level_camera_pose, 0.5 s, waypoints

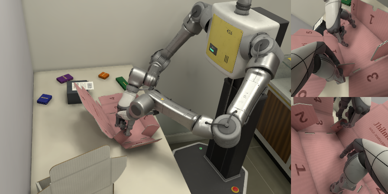R -26 1020 1215, -1 100 0, -50 -1 -87, 55, tips 11 2 133, 16 98 135, 7 47 80, -11 43 71. L -34 972 1059, -13 98 -17, 51 -8 -85, 0, tips 19 -44 122, 20 -58 123, 7 -48 70, -11 -45 63. Base. Camera 1037, 4 58 81, 100 -7 0
R493755554499600500450499413055t500500500i500500500m500500500r500500500 L492743515487598483551492415000t500500500i500500500m500500500r500500500 B500500500

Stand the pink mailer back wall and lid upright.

R493759554500600501449500414040t501507501i499504500m500500499 L499748519475595484554500416000t503476488i505522485r500499499
